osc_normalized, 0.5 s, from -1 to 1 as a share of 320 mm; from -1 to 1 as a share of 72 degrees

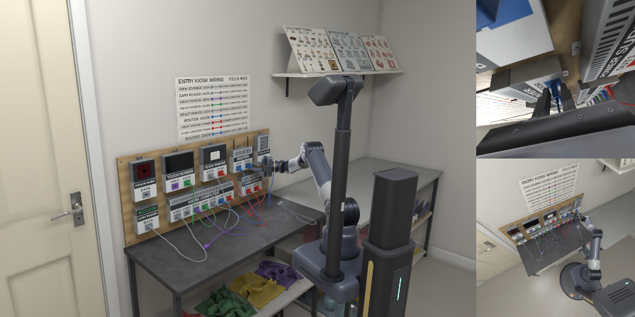R 766 12 247, 51 86 1, 1 0 -100, 22. Base. Camera -865 976 820, 85 -46 -27, -48 -88 0

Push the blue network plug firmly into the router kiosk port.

[-0.252, -0.111, 0.053, -0.169, -0.047, 0.000, 0.25, 0.000, 0.000, 0.000]
